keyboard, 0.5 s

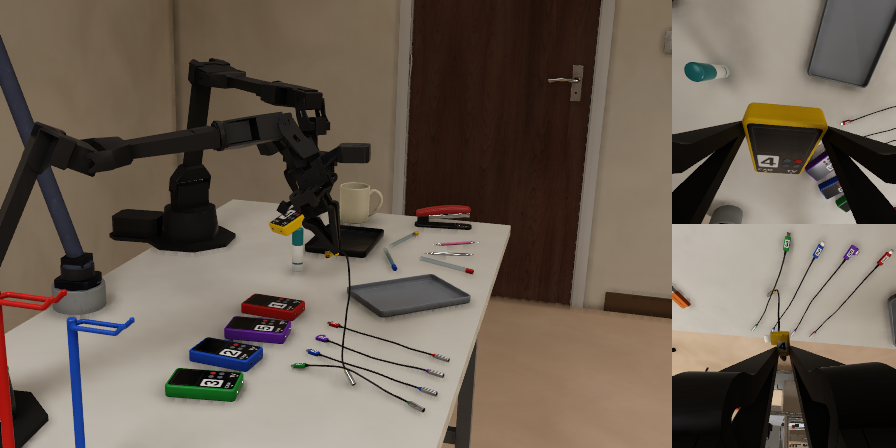R 8 394 1271, 44 89 -10, 13 5 99, 10. L -43 426 1665, 2 99 -12, 57 -11 -82, 65. Camera 611, 1 27 96, 100 -2 0

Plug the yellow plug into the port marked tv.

R> a5 r19 s41 k7 q12 j2 x10 L> x6
